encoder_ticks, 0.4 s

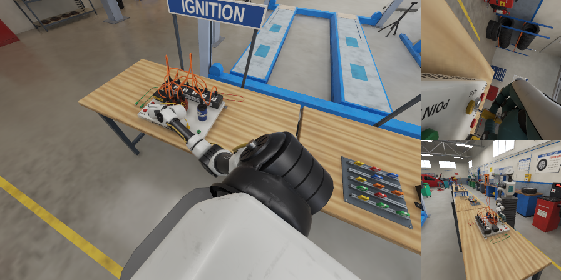R joints 26 12 73 35 -32 -99, 679 -328 71, 77 -45 -44, 50 86 0, 2, tips 18 34 106, 18 57 108, 7 45 63, -10 43 56, -22 42 51. Torso joints 374. Base. Head -50 55. Camera 48 -59 664, 35 -44 -83, -76 -64 2
2340,2185,2884,2443,1687,922,2,18,34,106,18,57,108,7,45,63,-10,43,56,-22,42,51,374,0,0,2048,1480,2675

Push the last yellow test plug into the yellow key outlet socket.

2342,2183,2870,2452,1697,909,0,19,41,103,19,49,104,7,45,63,-11,43,55,-22,42,51,374,0,0,2048,1480,2675
